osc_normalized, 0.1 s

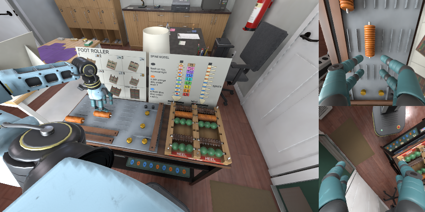R 316 -301 263, 0 0 -100, 16 99 0, 112, tips 19 -66 131, 19 66 131, -19 66 131, -19 -66 131. L 292 499 101, 0 -1 -100, 92 40 0, 36, tips 19 26 131, 19 -26 131, -19 -26 131, -19 26 131. Base. Head 33 49. Camera 117 43 551, 55 36 -75, 55 -84 0

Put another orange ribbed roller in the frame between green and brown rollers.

[0.000, 0.000, 0.000, 0.000, 0.000, 0.000, -1.00, 0.000, 0.000, 0.000, 0.000, 0.000, 0.000, 0.000, 0.000, 0.000, 0.000, 0.000, 0.000, -0.031, 0.052, -0.054, 0.000, 0.000, 0.000, 0.35, 0.000, 0.000, 0.000, 0.000, 0.000, 0.000, 0.000, 0.000, 0.000, 0.000, 0.000, 0.000, 0.000, 0.000, 0.000, 0.000, 0.000]
